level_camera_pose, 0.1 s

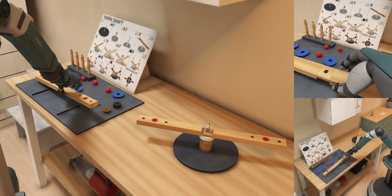R -325 587 1093, -37 84 39, 72 0 69, 30, tips 15 24 124, 23 69 125, 6 69 125. Base. Camera 655, 1 49 87, 100 -1 0
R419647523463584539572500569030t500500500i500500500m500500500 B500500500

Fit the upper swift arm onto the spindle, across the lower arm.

R427640518465584541576500565015t503527491i499486496m500487495
